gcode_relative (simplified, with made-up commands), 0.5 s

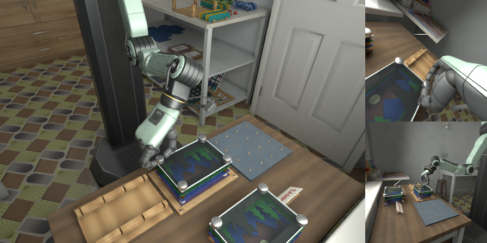R 628 -170 792, 0 0 -100, 18 -98 0, 13, tips 23 34 129, 24 78 131, 8 54 83, -13 51 74. Base. Camera 1058 -388 1304, -65 45 -61, 57 83 1

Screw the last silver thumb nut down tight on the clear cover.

G91 G1 X0.0 Y0.0 Z0.0 A0.0 B0.0 C0.0 S4.2
M100 (thumb) -13.6 7.2 -0.1
M100 (index) 12.2 -8.9 -0.5
